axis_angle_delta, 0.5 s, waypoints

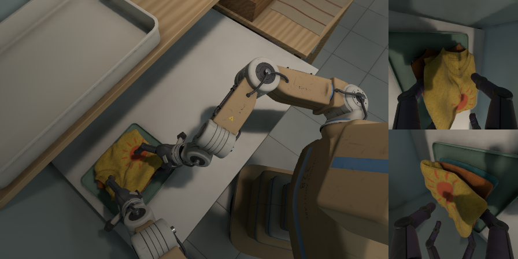R 610 -21 94, 77 12 -63, -63 35 -69, 70, tips 0 -44 146, 0 43 147. L 667 76 91, 60 -34 -72, 63 -35 69, 70, tips 0 44 146, 0 -43 147. Base. Camera 379 107 826, 13 -33 -93, -98 -21 -6

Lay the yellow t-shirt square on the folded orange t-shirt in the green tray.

right position: -2.1 1.2 -0.1; rotation: 0.48 0.88 0.01 4.1; gripper: 7.6; thumb: 0.0 -0.3 0.0; index: 0.0 0.2 0.0
left position: -2.0 1.2 -0.1; rotation: 0.46 0.89 0.01 4.1; gripper: 7.6; thumb: 0.0 0.3 0.0; index: 0.0 -0.3 0.0
base: 0.0 0.0 0.0
